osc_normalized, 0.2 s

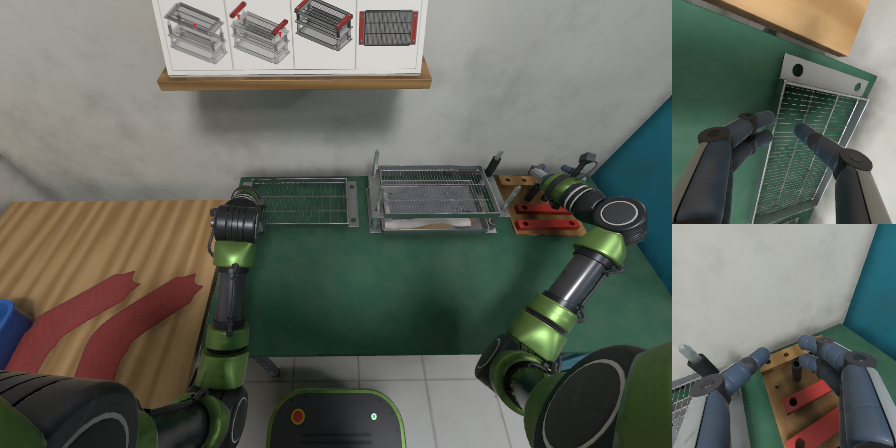R 645 -547 971, 86 -36 -38, -38 -92 0, 30, tips 0 -24 145, 12 23 146, -12 24 146. L 585 213 853, 38 5 -93, 91 14 38, 22, tips 0 20 146, 12 -18 147, -12 -19 146. Base. Head 0 55. Camera 105 -1 1509, 57 0 -82, 0 -100 0

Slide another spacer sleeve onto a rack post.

[-0.003, -0.046, -0.175, 0.005, 0.006, 0.035, 0.52, 0.000, 0.000, 0.000, 0.000, 0.000, 0.000, 0.000, 0.000, 0.000, 0.000, 0.000, 0.000, 0.000, 0.000, 0.000, 0.64, 0.000, 0.000, 0.000, 0.000, 0.000, 0.000, 0.000, 0.000, 0.000, 0.000, 0.000, 0.000, 0.000, 0.000]
